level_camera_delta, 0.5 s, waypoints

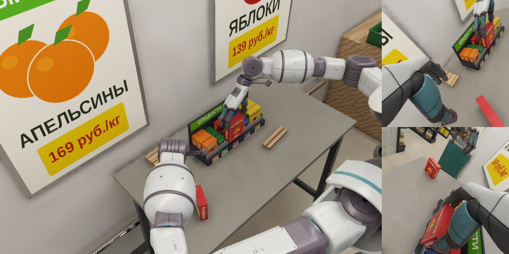R 139 1162 1210, 0 100 0, -75 0 -66, 92, tips 21 3 153, 33 115 155, 9 116 154. L -106 1077 876, 0 100 0, 22 0 -98, 82, tips 22 -6 153, 34 -109 155, 9 -110 154. Base. Camera 1338, -4 70 71, 100 5 0

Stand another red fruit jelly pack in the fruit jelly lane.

R475507521504500499485t501521500i499490501m500490499 L499501500500500500501t500500500i500500500m500500500 B500500500
